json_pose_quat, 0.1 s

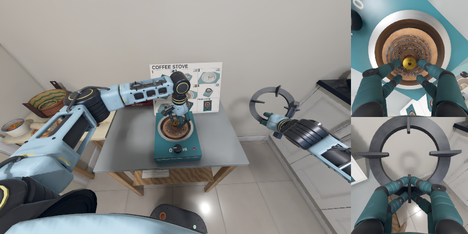R 579 -321 149, 81 -13 -58, -16 -99 0, 0, tips 18 -7 131, 19 7 130, -19 8 130, -19 -7 130. L 506 97 98, 0 0 -100, 60 80 0, 32, tips 19 24 131, 19 -24 131, -19 -23 131, -19 23 131. Base. Head 14 48. Camera 131 18 559, 65 16 -74, 24 -97 0
{"right": {"position": [0.579, -0.321, 0.149], "rotation": [0.035, 0.885, -0.071, 0.459], "gripper": 0.000, "thumb": [0.018, -0.007, 0.131], "index": [0.019, 0.007, 0.130], "middle": [-0.019, 0.008, 0.130], "ring": [-0.019, -0.007, 0.130]}, "left": {"position": [0.506, 0.097, 0.098], "rotation": [0.002, -0.313, -0.950, 0.000], "gripper": 0.032, "thumb": [0.019, 0.024, 0.131], "index": [0.019, -0.024, 0.131], "middle": [-0.019, -0.023, 0.131], "ring": [-0.019, 0.023, 0.131]}, "base": [0.000, 0.000, 0.000], "head": [0.245, 0.837]}

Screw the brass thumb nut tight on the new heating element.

{"right": {"position": [0.579, -0.321, 0.150], "rotation": [0.035, 0.883, -0.071, 0.462], "thumb": [0.019, 0.023, 0.109], "index": [0.019, -0.035, 0.089], "middle": [-0.019, -0.035, 0.089], "ring": [-0.019, 0.036, 0.090]}, "left": {"position": [0.510, 0.109, 0.098], "rotation": [0.003, 0.022, -1.000, 0.000], "thumb": [0.019, 0.023, 0.131], "ring": [-0.019, 0.023, 0.130]}}
